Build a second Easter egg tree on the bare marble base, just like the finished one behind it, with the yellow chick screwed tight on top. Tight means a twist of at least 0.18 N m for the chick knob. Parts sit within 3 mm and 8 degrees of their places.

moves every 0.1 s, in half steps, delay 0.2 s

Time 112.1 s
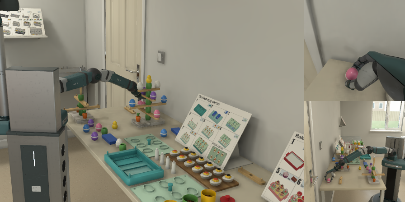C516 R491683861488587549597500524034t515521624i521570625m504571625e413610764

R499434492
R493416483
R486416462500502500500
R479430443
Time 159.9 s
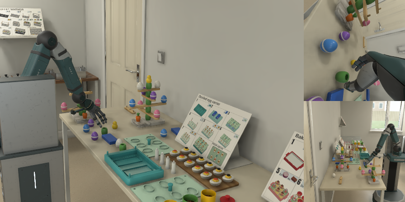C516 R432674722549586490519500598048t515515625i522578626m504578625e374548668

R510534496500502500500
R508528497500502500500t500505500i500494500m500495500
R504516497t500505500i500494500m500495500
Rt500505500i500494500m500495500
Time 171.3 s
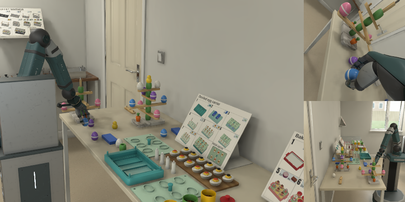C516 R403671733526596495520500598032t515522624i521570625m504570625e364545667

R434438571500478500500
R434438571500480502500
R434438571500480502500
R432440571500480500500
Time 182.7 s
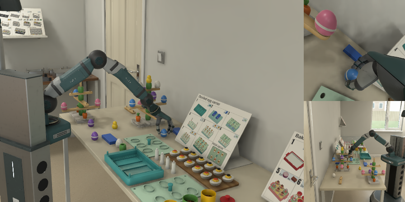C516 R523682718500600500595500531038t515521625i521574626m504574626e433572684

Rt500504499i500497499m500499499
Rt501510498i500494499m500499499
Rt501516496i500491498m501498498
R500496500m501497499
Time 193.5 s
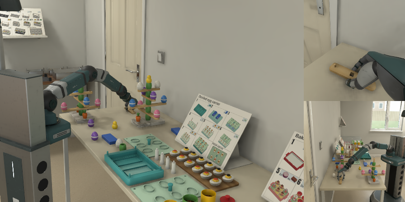C516 R467686838479588542590500545016t516524625i516569625m506544575e412601733

Rt500503499i500497499m500500499
R500502500500500500500t500507498i501493498m500500497
Rt500509497i501490497
R502502500t500509498i501491498m500500497
Rt500509498i501491498m500500497
Rm500500497
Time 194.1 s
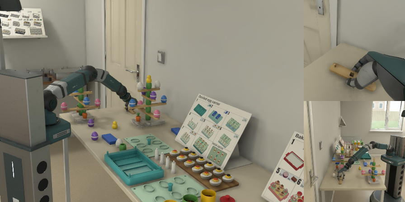C516 R467686838479588542590500545014t516526624i515567625m506544572e412601733

Rm500500497
hold
R500498500m500500497
R500484500
R500464500m500500497
R492438499t500508498i501493498m500500497
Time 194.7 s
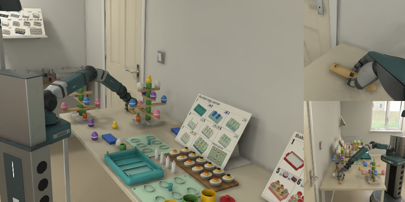C516 R467685838479588542590500544014t515526624i515566625m506544567e412601733

R482420501500498500500t500505499i500496499m500501498
R468408501500496500500t500504499m500500501
R455406499500494500500m500500503
R449406498500494500500
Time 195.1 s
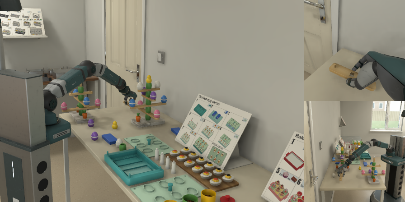C516 R465672838479588542589500545014t515526624i515567625m506545564e410593731

R447406500498492500500m500500502
R447406500498492500500t500505499i501495499
R445408499500494500500t500506499i501494499
R443408499500494500500t501507499i501493499m500500499
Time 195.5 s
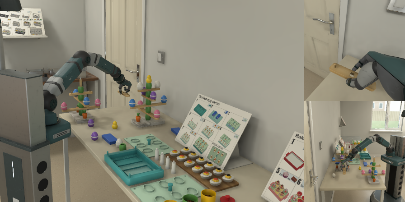C516 R454651837477588541587500550014t515526624i515567625m506544566e404579727

R445406501500492500500t501504499i501496499
R445408501498492500500
R445410499498492502500m500500501
R445410501500494502500i500496499
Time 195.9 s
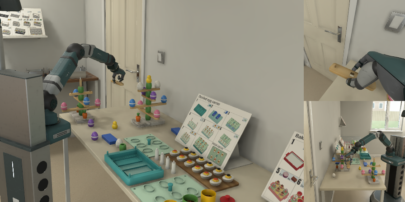C516 R443632837475588540584499554014t515526624i516567625m506544566e397568721

R450416502500494500500m500500502
R462436500500494500500
R472458500500496500500
R486478500
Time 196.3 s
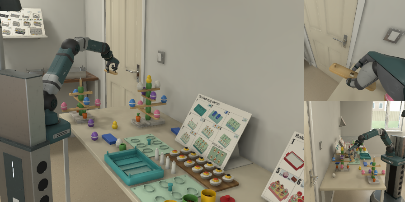C516 R432613837473588538581500558014t515526624i515567625m506544567e391561716

hold
hold
hold
hold
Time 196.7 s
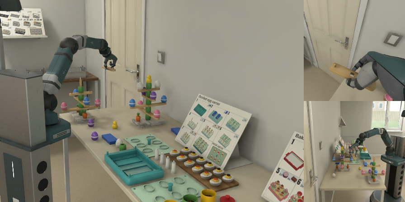C516 R429609837472588538581500559014t515526624i515567625m506544568e390560715

hold
R498498500
hold
R500498500
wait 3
B492500499
B479500499
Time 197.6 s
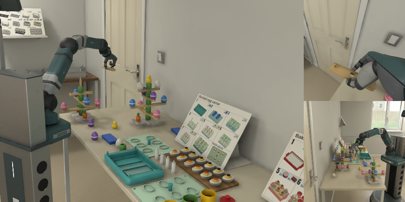C516 R429609837472588538581500559014t515526624i515567625m506544568e389560715

B465500500
B453500501
B445500501
B440500500
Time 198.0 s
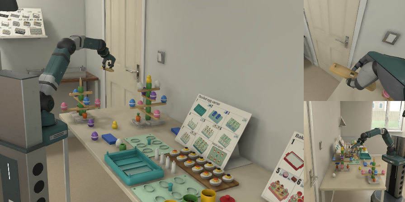C516 R426609830472588538581500559014t515526624i515567625m506544568e385560708

B440500500
B443500500
B451500500
B462500500
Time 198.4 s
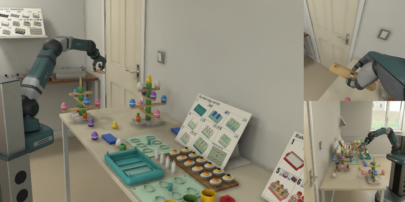C516 R412609809472588538581500559014t515526624i515567625m506544568e372560687

B476500500
hold
hold
hold
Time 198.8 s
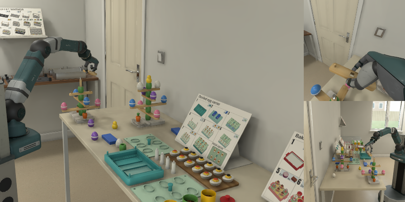C516 R403609794473588538581499559014t515526624i515567625m506544568e363560673

hold
hold
hold
R498500500
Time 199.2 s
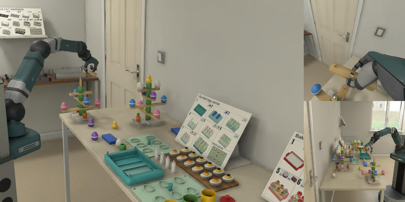C516 R403609794472588538581500559014t515526624i515567625m506544568e363560673

R485500496500498500500
R470502493500496500500
R450506490500492500500
R437510488498492500500
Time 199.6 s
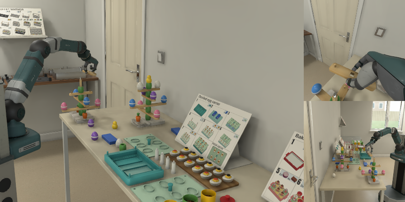C516 R402609794472588538581500559014t515526624i515567625m506544568e363559672

R448514490498492500500
R465518495
R484514499500498500500
hold
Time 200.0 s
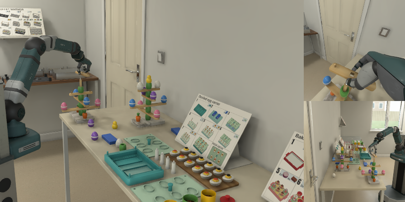C516 R391611792470588536577500564014t515526624i515567625m506544568e359556669

hold
R498500500
hold
hold
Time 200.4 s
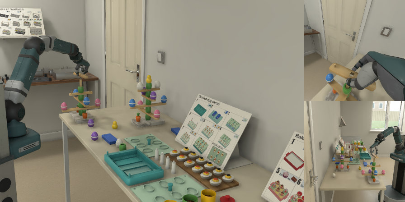C516 R389613792470588536576500564014t515526624i515567625m506544568e358555669

R500500500500500500500
R498500500
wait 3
R502506498
R502514498
R500518498
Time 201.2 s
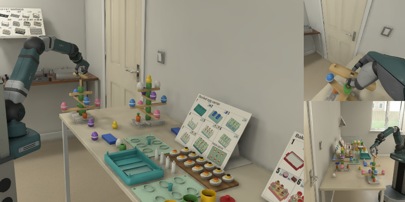C516 R389613792470588536576500565014t515526624i515567625m506544568e358555669

R500520500
R500520500502502502500
R502516498505506503500
R501508496511512508500
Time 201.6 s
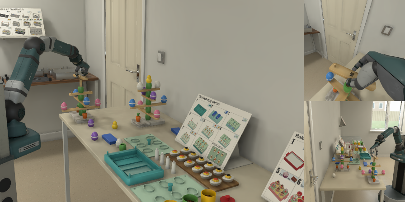C516 R389617791470588536576500564014t515526624i515567625m506544568e358555669

R501504496516516514500t500503500
R501502496521518515500
R501504494523518515500m500500501
R501502494520516513500
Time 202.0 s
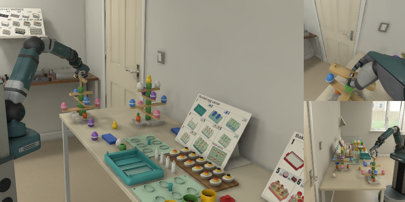C516 R389619791468583545581500558015t515526624i515567625m506544568e358554667

R501502496518512509500
R500502500511506504500
hold
hold
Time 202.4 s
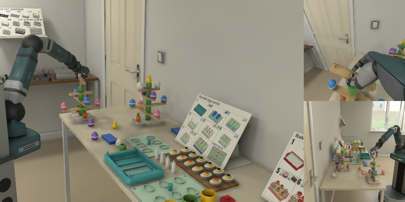C516 R389619791466572560587500549015t515525624i515567625m506544568e357552665

hold
R500500500498500500500
hold
R500502500498498498500
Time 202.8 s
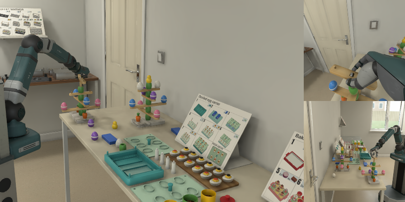C516 R389619791466571562588500548015t515525624i515567625m506544568e357552664

R502506500
R502510500
R500512500
R500512500
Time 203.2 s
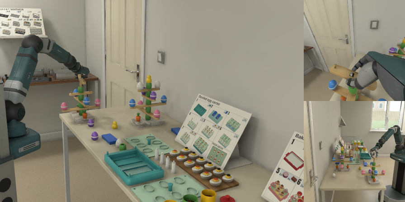C516 R389620791466572560587500549015t515525624i515567625m506544568e357553665

R500512500
R500514500
R500512500
hold
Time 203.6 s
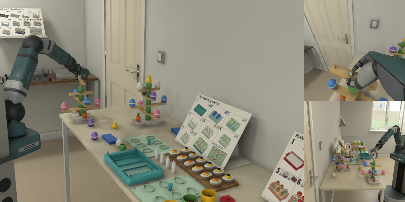C516 R389622791466572560587500549015t516525624i515567625m506544568e357553666

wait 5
R502498500
hold
hold
R500518498
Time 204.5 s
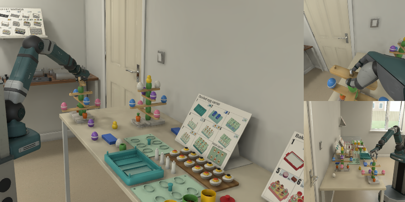C516 R389623791466572560587500549015t515525625i515567625m506544568e357553666

R500536498
R500538500
R500528500
R500516498
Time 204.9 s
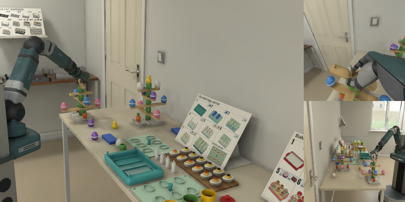C516 R389628791466572560587500549015t515525625i515567625m506544568e358554667

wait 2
Ri500498500
R502498500t500501500i500499500
Rt500499500i500501500
Rt500496500i500503500
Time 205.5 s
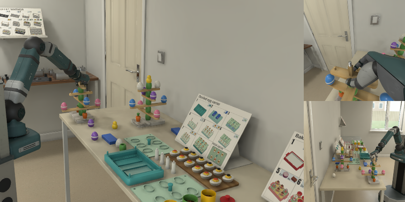C516 R389631791466572560587500549015t515525625i515567625m506544568e358555668

Rt500495500i500505500
R500496498t500493500i500506500m500500502
R501486494500502500500t500496500i500505500
R504474489m500500504
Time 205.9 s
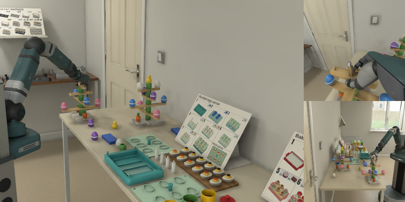C516 R389631791466572560587500549020t515522625i515570625m506544568e358555668

R508466487500502500500m500500504
R508468489
R505480493
hold
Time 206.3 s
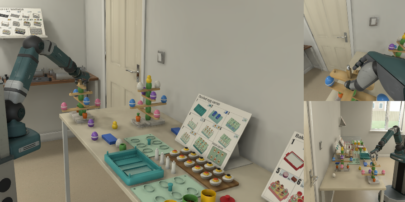C516 R390626789467572561588500548026t515518625i515575625m506544573e358553666

hold
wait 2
Rt500499500i500502500m500500501
Rt500493501i501509502m499501512
Rt500482501i503519501m498509532
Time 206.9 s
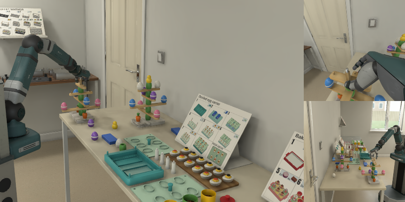C516 R391624788467572561588500548026t515518625i515575625m506544574e357552664

Rt500475499i505525499m498537547
Rt500477497i505518498m499559537
Ri503511497m500552517
Rm500526501
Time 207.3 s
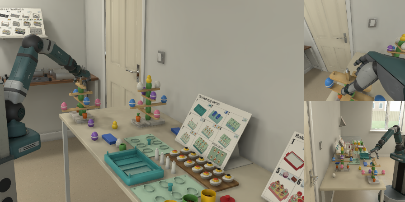C516 R391624788467572561588500548069t515497625i519599626m504565618e357552664

Rm500510499
hold
hold
R509500482498502498500t500515502i500493500m500489500
